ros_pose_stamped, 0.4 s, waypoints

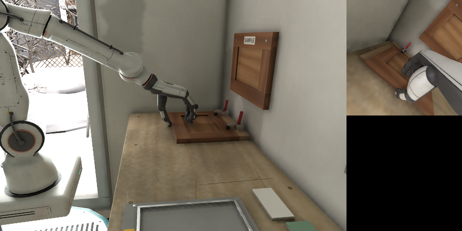R 594 115 33, 22 2 -97, 97 7 22, 58, tips 22 25 177, 30 105 178, 6 105 178, -18 106 173, -39 109 155. Camera 383 -781 356, 19 93 -32, 98 -20 0
pose: {position: {x: 0.5938, y: 0.1153, z: 0.0326}, orientation: {x: 0.675, y: 0.729, z: 0.082, w: 0.077}}
gripper: {position: 0.0581}
thumb: {thumb_x: 0.0218, thumb_y: 0.0254, thumb_z: 0.1769}
index: {index_x: 0.0300, index_y: 0.1047, index_z: 0.1776}
middle: {middle_x: 0.0055, middle_y: 0.1051, middle_z: 0.1776}
ring: {ring_x: -0.0178, ring_y: 0.1060, ring_z: 0.1730}
little: {little_x: -0.0392, little_y: 0.1090, little_z: 0.1552}

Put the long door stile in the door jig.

pose: {position: {x: 0.5969, y: 0.1142, z: 0.0332}, orientation: {x: 0.675, y: 0.729, z: 0.083, w: 0.079}}
gripper: {position: 0.0453}
thumb: {thumb_x: 0.0212, thumb_y: 0.0312, thumb_z: 0.1761}
index: {index_x: 0.0300, index_y: 0.1047, index_z: 0.1775}
middle: {middle_x: 0.0056, middle_y: 0.1046, middle_z: 0.1776}
ring: {ring_x: -0.0177, ring_y: 0.1056, ring_z: 0.1729}
little: {little_x: -0.0392, little_y: 0.1092, little_z: 0.1552}
